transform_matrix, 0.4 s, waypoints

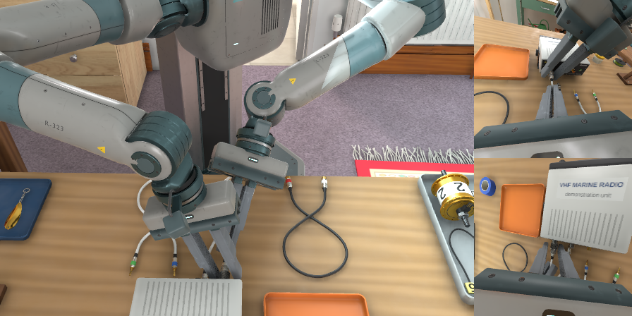R 565 -444 55, 29 17 -94, -61 -73 -32, 26. L 524 -410 49, 44 -70 -57, -65 -68 34, 4. Camera 879 -677 677, -56 46 -69, 63 78 0
right matrix: 0.736 -0.610 0.294 0.565 -0.668 -0.725 0.168 -0.444 0.111 -0.320 -0.941 0.055; gripper: 0.026
left matrix: 0.627 -0.646 0.435 0.524 -0.219 -0.683 -0.697 -0.410 0.747 0.342 -0.570 0.049; gripper: 0.004

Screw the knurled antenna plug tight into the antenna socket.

right matrix: 0.786 -0.603 -0.137 0.565 -0.607 -0.711 -0.355 -0.444 0.117 0.362 -0.925 0.055
left matrix: 0.627 -0.644 0.438 0.524 -0.217 -0.685 -0.696 -0.410 0.748 0.342 -0.569 0.050; gripper: 0.000
